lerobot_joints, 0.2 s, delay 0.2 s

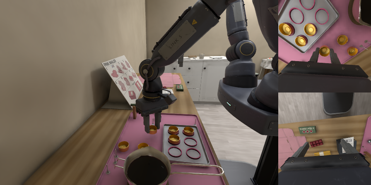R joints -5 10 -1 114 -23 60 16, 379 -234 216, 0 0 -100, 0 100 0, 110. L joints 10 44 5 93 -34 45 -31, 508 258 53, 1 0 -100, 76 65 1, 35. Torso joints 509. Base. Camera 455 705 361, 20 -92 -35, -98 -20 -5
{"right_j1.pos": -5.4, "right_j2.pos": 9.9, "right_j3.pos": -1.2, "right_j4.pos": 113.6, "right_j5.pos": -22.9, "right_j6.pos": 60.2, "right_j7.pos": 16.4, "right_grip.pos": 100, "left_j1.pos": 10.1, "left_j2.pos": 43.9, "left_j3.pos": 4.7, "left_j4.pos": 93.0, "left_j5.pos": -33.9, "left_j6.pos": 45.4, "left_j7.pos": -31.4, "left_grip.pos": 32, "t1.pos": 509.4, "forward.pos": 0.0, "left.pos": 0.0, "turn_left.pos": 0.0}

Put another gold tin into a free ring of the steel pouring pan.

{"right_j1.pos": -5.4, "right_j2.pos": 9.9, "right_j3.pos": -1.2, "right_j4.pos": 113.5, "right_j5.pos": -22.9, "right_j6.pos": 60.2, "right_j7.pos": 16.4, "right_grip.pos": 100, "left_j1.pos": 11.4, "left_j2.pos": 33.8, "left_j3.pos": 1.4, "left_j4.pos": 113.2, "left_j5.pos": -37.3, "left_j6.pos": 34.9, "left_j7.pos": -28.1, "left_grip.pos": 30, "t1.pos": 509.4, "forward.pos": 0.0, "left.pos": 0.1, "turn_left.pos": 0.0}
